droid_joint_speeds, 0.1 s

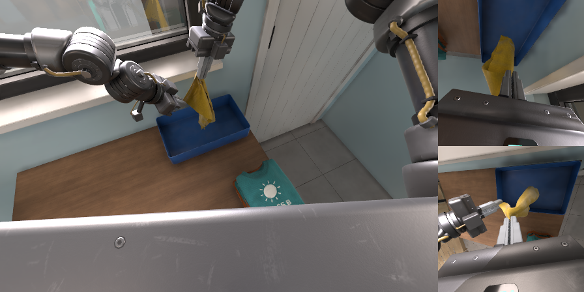R joints 105 7 -94 79 -72 23 134, 553 22 370, -5 33 -94, 54 -78 -31, 2. L joints 97 34 -108 120 -45 -24 -78, 537 100 271, 43 -42 -80, 86 46 22, 2. Torso joints 807. Base. Camera 115 -4 724, 48 -3 -88, -6 -100 0

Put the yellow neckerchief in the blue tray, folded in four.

[-0.02, 0.04, 0.04, 0.05, 0.01, -0.05, 0.13, 1.00, -0.04, -0.02, -0.01, -0.01, 0.02, -0.07, 0.03, 0.95, 0.000, 0.000, 0.000, 0.00]
